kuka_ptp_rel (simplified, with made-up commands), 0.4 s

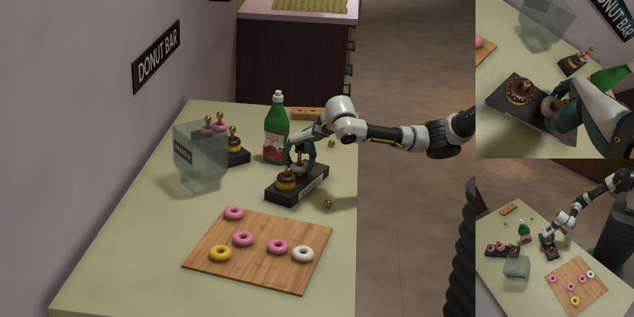R joints 7 42 102 14 -81 50, 455 -503 75, 1 -1 -100, 73 -68 2, 47, tips 14 16 124, 24 77 126, 6 77 125, -10 41 63, -21 40 56. Torso joints 451. Base. Camera 930 1124 935, -16 -88 -45, -99 17 1

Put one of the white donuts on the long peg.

PTP_REL {A1 -0.03, A2 -0.09, A3 -0.20, A4 -0.08, A5 0.21, A6 -0.06}
GRIP(59.6)
SET_thumb({thumb_x 0.0, thumb_y -9.3, thumb_z 0.2})
SET_index({index_x 0.1, index_y 8.0, index_z 0.1})
SET_middle({middle_x 0.0, middle_y 8.2, middle_z 0.3})
SET_ring({ring_x 0.0, ring_y 0.0, ring_z 1.0})
